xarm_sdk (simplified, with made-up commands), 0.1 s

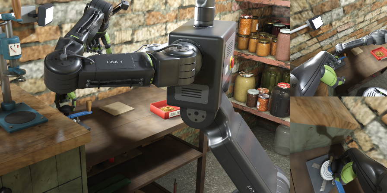R 628 -80 106, 0 0 -100, 99 13 0, 27, tips 13 19 124, 15 78 125, 7 44 64, -10 41 57, -21 40 52. L 367 35 404, -15 -28 -95, -86 52 -1, 25, tips 15 -19 124, 15 -75 125, 6 -44 74, -10 -40 66, -21 -39 60. Base. Camera -223 1167 750, 33 -87 -37, -93 -36 1
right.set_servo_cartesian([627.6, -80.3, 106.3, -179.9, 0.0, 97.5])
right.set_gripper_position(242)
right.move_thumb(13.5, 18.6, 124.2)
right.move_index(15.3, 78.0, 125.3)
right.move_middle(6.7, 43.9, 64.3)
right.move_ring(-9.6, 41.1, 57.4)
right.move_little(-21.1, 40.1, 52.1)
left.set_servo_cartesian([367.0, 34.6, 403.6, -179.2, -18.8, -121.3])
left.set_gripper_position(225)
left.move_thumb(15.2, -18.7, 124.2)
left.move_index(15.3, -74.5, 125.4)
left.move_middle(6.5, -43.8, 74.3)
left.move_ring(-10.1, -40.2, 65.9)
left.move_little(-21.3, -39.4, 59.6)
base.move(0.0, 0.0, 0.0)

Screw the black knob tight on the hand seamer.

right.set_servo_cartesian([627.7, -79.5, 107.0, -179.8, 0.0, 85.5])
right.set_gripper_position(107)
right.move_thumb(21.0, 61.5, 108.1)
right.move_index(21.9, 31.1, 105.6)
right.move_middle(6.7, 44.7, 63.4)
right.move_ring(-9.5, 41.3, 57.2)
right.move_little(-21.1, 40.8, 51.0)
left.set_servo_cartesian([367.1, 35.1, 403.5, -179.2, -18.8, -121.3])
left.set_gripper_position(226)
left.move_thumb(15.3, -18.8, 124.2)
left.move_index(15.2, -74.4, 125.4)
left.move_middle(5.7, -43.8, 74.2)
left.move_ring(-10.2, -40.1, 65.7)
left.move_little(-20.9, -39.5, 59.6)
